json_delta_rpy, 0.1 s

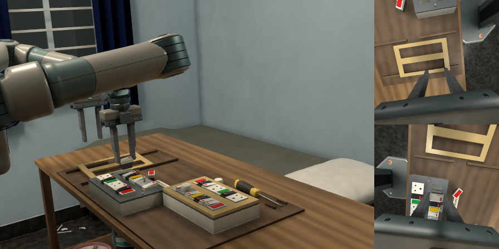R 510 72 116, 0 0 -100, 100 -2 0, 44. L 508 342 135, 0 0 -100, -100 2 0, 50. Base. Camera -80 -1215 544, 53 81 -23, 83 -56 -6

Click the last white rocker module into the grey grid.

{"right": {"position": {"x": 0.1, "y": -0.1, "z": -4.0}, "grip": 0.27}}
